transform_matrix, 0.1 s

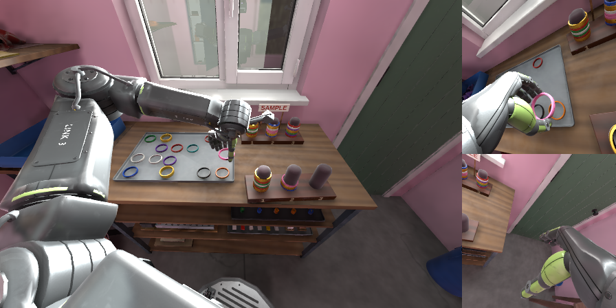R 451 -385 354, 0 0 -100, 100 0 0, 96, tips 15 -12 123, 21 106 124, 4 106 125, -13 107 122, -28 104 102. L 468 204 139, -1 1 -100, -73 -68 0, 53, tips 15 -13 124, 21 -81 125, 4 -81 125, -12 -75 122, -28 -77 109. Base. Head 23 43. Camera 98 31 511, 67 28 -68, 39 -92 0
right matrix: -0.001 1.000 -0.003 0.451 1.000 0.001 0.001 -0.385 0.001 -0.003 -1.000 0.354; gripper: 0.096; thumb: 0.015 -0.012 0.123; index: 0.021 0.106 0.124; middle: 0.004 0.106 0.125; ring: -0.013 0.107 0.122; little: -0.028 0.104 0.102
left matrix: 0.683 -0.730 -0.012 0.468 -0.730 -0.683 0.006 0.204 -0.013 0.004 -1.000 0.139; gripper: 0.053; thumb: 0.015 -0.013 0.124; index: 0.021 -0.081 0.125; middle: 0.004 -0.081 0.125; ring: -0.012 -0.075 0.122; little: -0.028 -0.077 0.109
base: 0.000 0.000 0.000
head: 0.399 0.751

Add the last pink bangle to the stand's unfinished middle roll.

right matrix: -0.001 1.000 -0.002 0.450 1.000 0.001 0.002 -0.385 0.002 -0.002 -1.000 0.354
left matrix: 0.670 -0.742 -0.010 0.473 -0.742 -0.670 -0.001 0.148 -0.006 0.007 -1.000 0.143; gripper: 0.038; thumb: 0.016 -0.024 0.123; index: 0.020 -0.073 0.124; middle: 0.004 -0.076 0.125
